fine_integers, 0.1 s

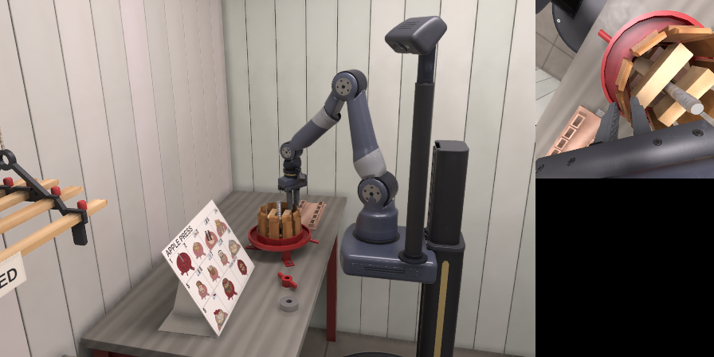R 382 -111 169, -1 0 -100, 59 80 0, 20. Base. Camera 20 1513 817, 26 -92 -31, -96 -26 -3
38230,-11050,16871,-9793,-29732,-4,1989,0,0,0

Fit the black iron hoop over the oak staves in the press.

38340,-10993,17830,-9796,-29745,-12,1989,2,16,-1
